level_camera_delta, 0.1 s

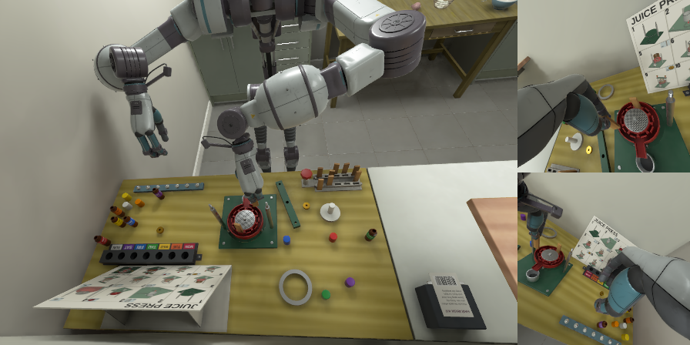R -395 552 513, 0 100 -1, -2 -1 -100, 41, tips 21 27 153, 34 89 154, 9 88 155. L -105 676 366, 0 100 1, -36 0 93, 0, tips 21 -46 153, 26 -68 156, 9 -56 79. Base. Camera 899, -10 82 56, 99 13 0

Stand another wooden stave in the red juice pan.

R500500500500500500499t500500500i500500500m500500500 L477504452499496500501t505485495i502518494m500500500 B500500500
